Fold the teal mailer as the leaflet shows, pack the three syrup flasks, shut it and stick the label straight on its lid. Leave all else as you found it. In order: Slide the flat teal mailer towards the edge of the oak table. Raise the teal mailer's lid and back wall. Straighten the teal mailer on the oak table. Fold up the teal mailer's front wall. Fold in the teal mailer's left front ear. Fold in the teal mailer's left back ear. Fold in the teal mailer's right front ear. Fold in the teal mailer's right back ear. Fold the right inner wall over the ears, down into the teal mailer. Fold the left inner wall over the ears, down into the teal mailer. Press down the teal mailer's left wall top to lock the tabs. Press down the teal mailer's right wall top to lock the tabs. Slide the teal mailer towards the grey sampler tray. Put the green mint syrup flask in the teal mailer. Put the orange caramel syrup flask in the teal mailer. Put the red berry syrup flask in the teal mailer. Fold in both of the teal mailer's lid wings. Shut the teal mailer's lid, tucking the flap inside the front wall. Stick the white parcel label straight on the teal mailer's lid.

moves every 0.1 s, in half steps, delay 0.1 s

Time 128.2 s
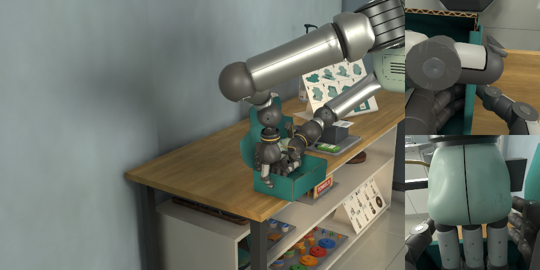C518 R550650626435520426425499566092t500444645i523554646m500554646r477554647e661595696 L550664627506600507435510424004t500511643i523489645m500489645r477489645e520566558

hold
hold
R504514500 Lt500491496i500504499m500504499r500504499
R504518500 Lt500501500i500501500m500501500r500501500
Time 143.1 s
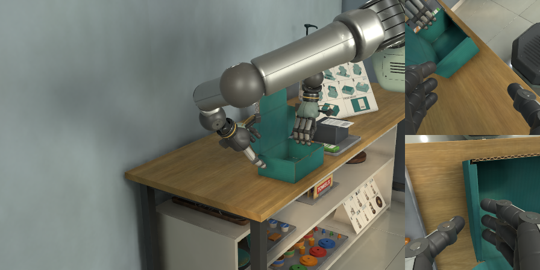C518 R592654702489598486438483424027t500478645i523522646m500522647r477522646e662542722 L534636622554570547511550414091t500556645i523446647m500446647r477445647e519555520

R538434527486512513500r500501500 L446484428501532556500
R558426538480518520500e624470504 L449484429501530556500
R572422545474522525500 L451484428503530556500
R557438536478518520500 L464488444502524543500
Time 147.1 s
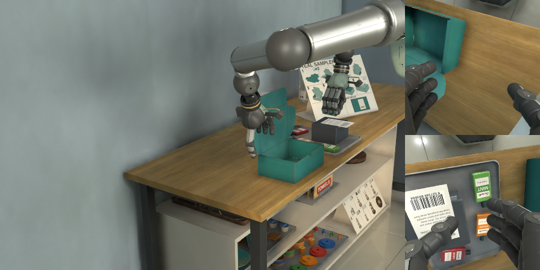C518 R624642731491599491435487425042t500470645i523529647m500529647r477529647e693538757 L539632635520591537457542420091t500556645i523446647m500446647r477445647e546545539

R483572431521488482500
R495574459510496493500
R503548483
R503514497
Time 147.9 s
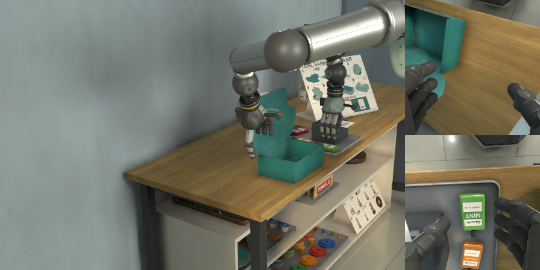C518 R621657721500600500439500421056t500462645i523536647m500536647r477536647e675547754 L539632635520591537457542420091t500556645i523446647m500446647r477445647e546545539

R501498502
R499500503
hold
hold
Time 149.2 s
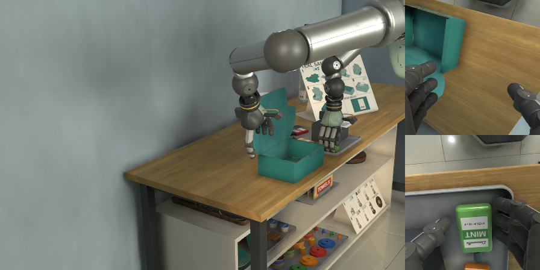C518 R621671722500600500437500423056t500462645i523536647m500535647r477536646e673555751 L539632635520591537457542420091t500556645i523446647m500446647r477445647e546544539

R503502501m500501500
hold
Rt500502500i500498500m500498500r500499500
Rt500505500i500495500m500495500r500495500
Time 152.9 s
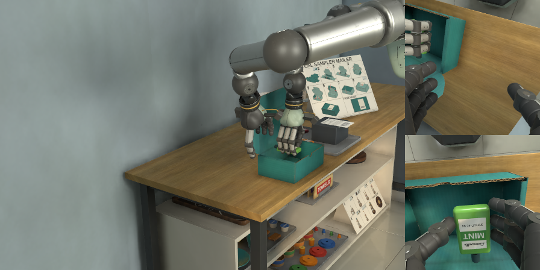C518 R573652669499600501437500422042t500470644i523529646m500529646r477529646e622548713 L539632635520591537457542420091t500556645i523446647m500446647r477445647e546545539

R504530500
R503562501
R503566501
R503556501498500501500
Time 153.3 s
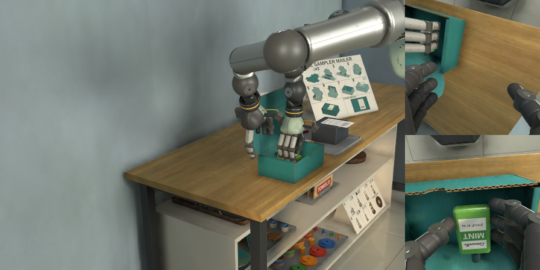C518 R573662670499600501437500422042t500470644i523529646m500529646r477529646e622554711 L539632635520591537457542420091t500556645i523446647m500446647r477445647e546545539

R504542498
R504532500
R503522501500500500500
R503516501
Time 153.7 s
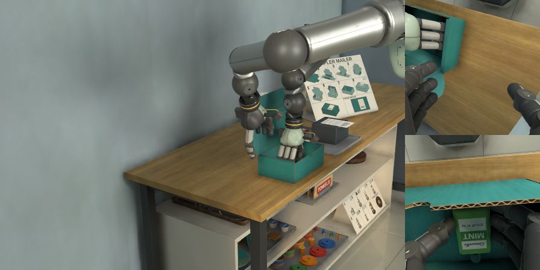C518 R573670669500600500437500422042t500470644i523529646m500529646r477529646e623559708 L539632635520591537457542420091t500556645i523446647m500446647r477445647e546545539

R502508499
R502502499
hold
hold
Rt500506499i500497500m500496500r500497500
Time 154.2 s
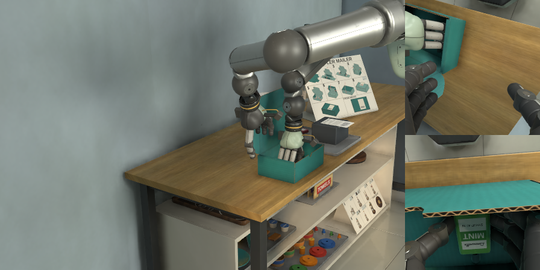C518 R573671669499600500437500422042t500469645i523529646m500529646r477530646e623560708 L539632635520591537457542420091t500556645i523446647m500446647r477445647e546545539

Rt500502500i500499500m500499500r500499500
Rt500499500i500501500m500501500r500501500
hold
Rt500499500i500501500m500501500r500501500
Rt500499500i500501500m500501500r500501500
Rt500497500i500504500m500504500r500504500
Rt500492500i500508500m500508500r500507500
Rt500493500i500509500m500509500
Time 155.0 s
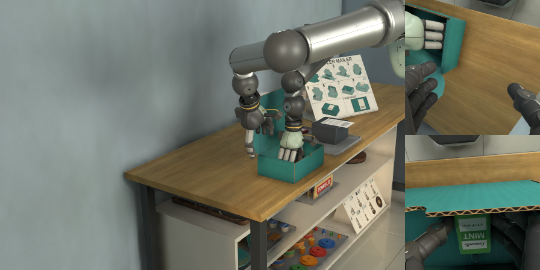C518 R573671670499600500437500422050t500466645i523533646m500533646r477533646e623560708 L539632635520591537457542420091t500556645i523446647m500446647r477445647e546545539

Rt500495500m500506500
hold
Ri500501500m500500501
Ri500499500m500499500
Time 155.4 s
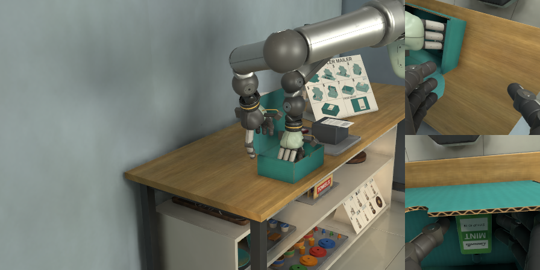C518 R573671669499600500437500422060t500461645i523539646m500538647r477537646e623560708 L539632635520591537457542420091t500556645i523446647m500446647r477445647e546545539

hold
R503498501
R503488501e495488498
R503472503
R501450508
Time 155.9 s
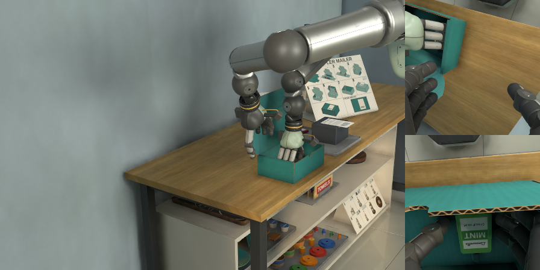C518 R573670670499600500437500422059t500461645i523538646m500538646r477537646e622558709 L539632635520591537457542420091t500556645i523446647m500446647r477445647e546544539

R497432519
R498416529503500501500
R502412539
R518426551
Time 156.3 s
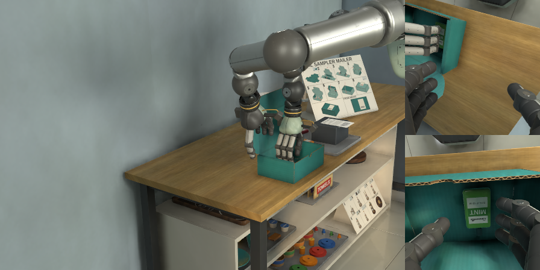C518 R572654674499600501437500422059t500461645i523538646m500538646r477537646e624548716 L539632635520591537457542420091t500556645i523446647m500446647r477445647e546544539

R538448566500500500500e539458564
R560470583e558468577
R576486593e570480580
R582494597500500500500e580486578
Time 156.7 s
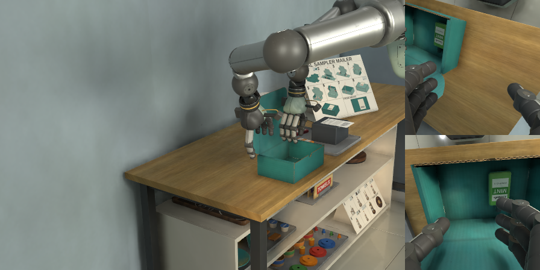C518 R582645690498600501437500422059t500461645i523538646m500538646r477537646e637540733 L539632635520591537457542420091t500556645i523446647m500446647r477445647e546544539

R585494598e590488574
R581494595e589484563
R580494596
R569496596500502500500
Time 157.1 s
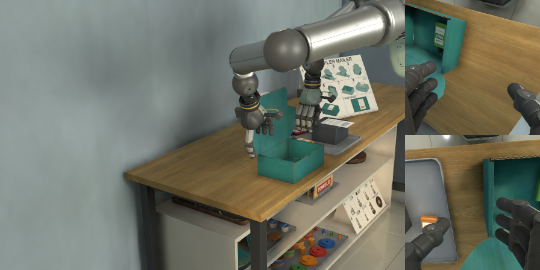C518 R600643711498600502437500422059t500461645i523538646m500538646r477537646e657537748 L539632635520591537457542420091t500556645i523446647m500446647r477445647e546544539

R549496596500506500500
R507500595499512498500
R466504591498516496500
R446518576498516496500e460506483
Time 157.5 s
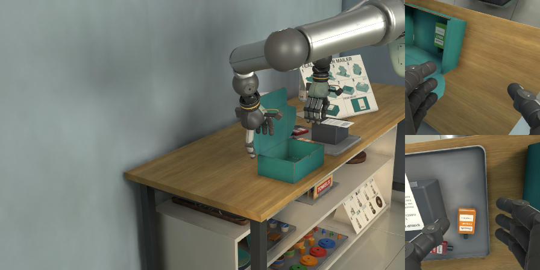C518 R606643733499600501432500426059t500461645i523538646m500538646r477537646e667536752 L540632635520591537457542420091t500556645i523446647m500446647r477445647e546544539

R445534564499514498500
R458552545500508500500
R478562525
R493544510
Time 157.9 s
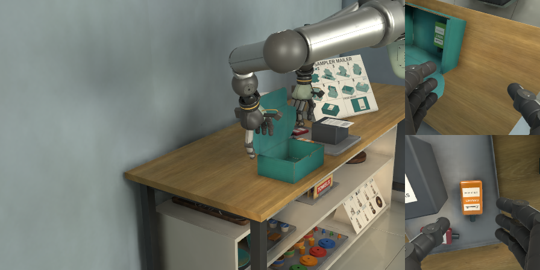C518 R595653745501600499427500432059t500461645i523538646m500538646r477537646e657543748 L539632635520591537457542420091t500556645i523446647m500446647r477445647e546545539

hold
hold
R502498499
hold
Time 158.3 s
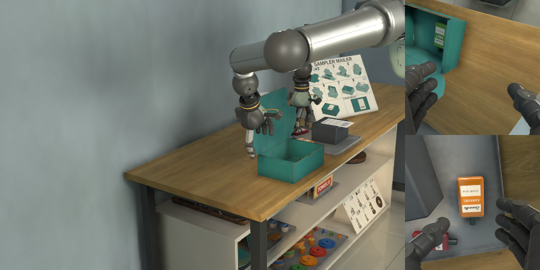C518 R594656746500600500427500432059t500461645i523538646m500538646r477537646e657544747 L539632635520591537457542420091t500556645i523446647m500446647r477445647e546545539

R503504501
R503528501500502500500
R501554502500504500500
R501556502
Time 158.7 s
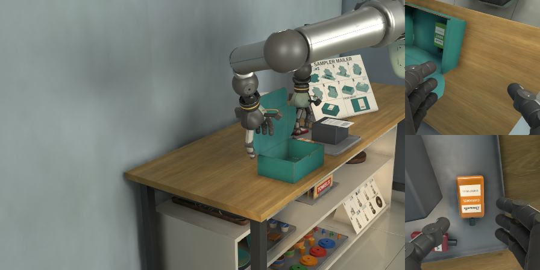C518 R594661746501600500426500433059t500461645i523538646m500538646r477537646e655548746 L539632635520591537457542420091t500556645i523446647m500446647r477445647e546545539

R502544499501502502500
R502532499
R503524501
R504514500
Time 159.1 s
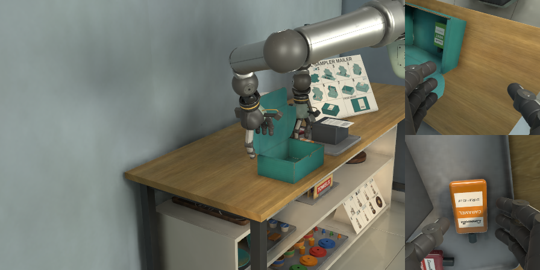C518 R594670746500600500425500434059t500461645i523538646m500538646r477537646e654554743 L539632635520591537457542420091t500556645i523446647m500446647r477445647e546545539

hold
hold
Rt500502500i500498500m500498500r500499500
Rt500505500i500495500m500495500r500495500
Rt500509500i500491500m500492500r500492500
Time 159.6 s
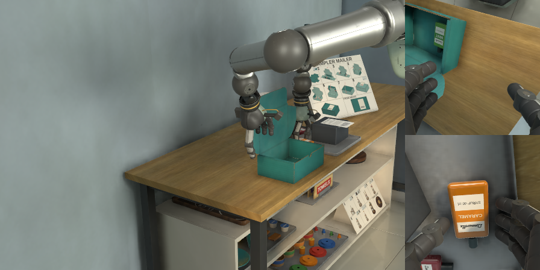C518 R594671746500600500425500434057t500462645i523537646m500536646r477536646e654554743 L539632635520591537457542420091t500556645i523446647m500446647r477445647e546545539

Rt500511500i500489500m500489500r500489500
R502500499t500503500i500499500m500499500r500499500
Rt500507499i500498500m500497500r500497500
Rt500509498i500497499m500497499r500497499
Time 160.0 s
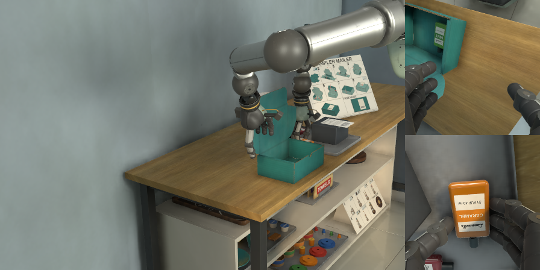C518 R594671746500600500425500434044t500469645i523530646m500530646r477530646e654554743 L539632635520591537457542420091t500556645i523446647m500446647r477445647e546545539

hold
Rt500508498i500495499m500495499r500495499
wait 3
R504496498
R504478498
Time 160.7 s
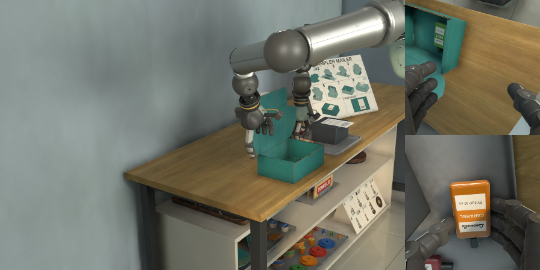C518 R594671746500600500425500434042t500470644i523530646m500529646r477529646e654554743 L539632635520591537457542420091t500556645i523446647m500446647r477445647e546545539

R503452501e502468510
R501428502e504452514
R504412498
R511408491500498500500
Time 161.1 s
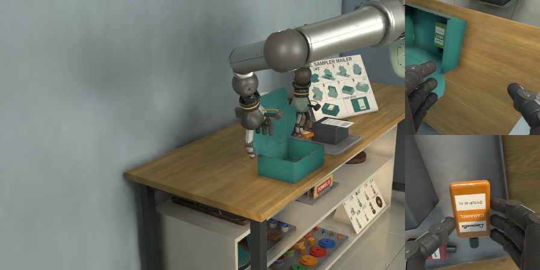C518 R594657746500600500425500434042t500470644i523529646m500529646r477529646e657544747 L539632635520591537457542420091t500556645i523446647m500446647r477445647e546544539

R520416480500494500500
R541438458500490500500
R560462434500486500500
R560482417501482502500e527486512
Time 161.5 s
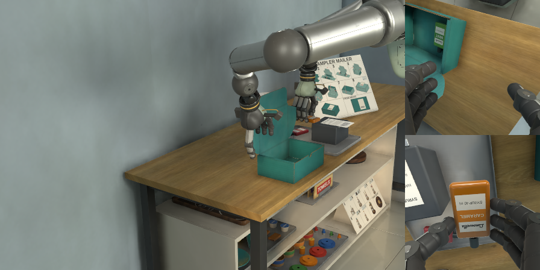C518 R604643735499600501431500427042t500470644i523529646m500529646r477529646e666537752 L539632635520591537457542420091t500556645i523446647m500446647r477445647e546545539

R541494405503482501500
R498500400502488499500
R457502397500494500500
R430504395e398514447
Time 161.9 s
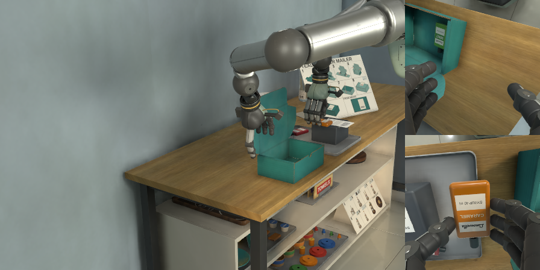C518 R600643713498600502437500422042t500470644i523529646m500529646r477529646e659537749 L539632635520591537457542420091t500556645i523446647m500446647r477445647e546545539

R415504397
R411502397
R420506404
R443526429498500501500
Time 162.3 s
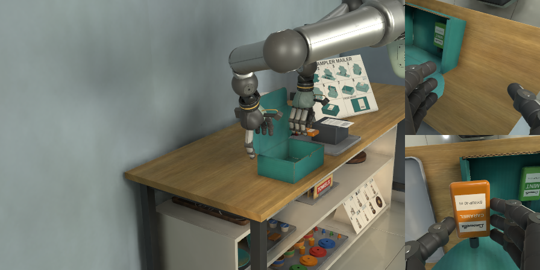C518 R583645694498600502437500422042t500470644i523529646m500529646r477529646e636541733 L539632635520591537457542420091t500556645i523446647m500446647r477445647e546544539

R469546459
R487536486
R499512498
hold
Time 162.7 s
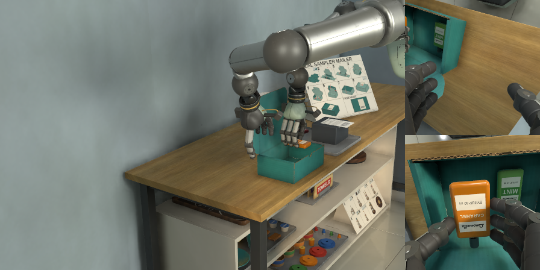C518 R578652688499600501437500422042t500470644i523529646m500529646r477529646e632546727 L539632635520591537457542420091t500556645i523446647m500446647r477445647e546544539

hold
R502530499499500498500e492516486
R502560499e488534477
R502566499498502501500e491538480
